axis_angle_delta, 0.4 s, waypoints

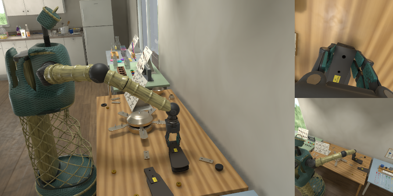R 856 -643 824, 1 1 -100, 100 -3 1, 53. Base. Camera 534 -1983 1708, 12 92 -39, 99 -14 -4

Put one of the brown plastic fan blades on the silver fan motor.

position: -1.8 6.7 3.4; rotation: -0.02 0.02 1.00 24.1; gripper: 4.3
base: 0.0 0.0 0.0
